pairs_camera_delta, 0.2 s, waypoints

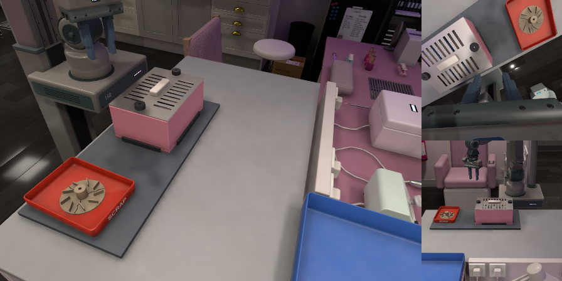R -240 -198 605, -5 76 65, -71 43 -56, 38. Base. Camera 1399, 5 -76 -65

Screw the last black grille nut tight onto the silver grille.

position x=-4 y=-6 z=-6 rotation rx=+0.1 ry=-0.2 rz=+0.1 | base forward=+0 left=+0 turn_left=+0.0
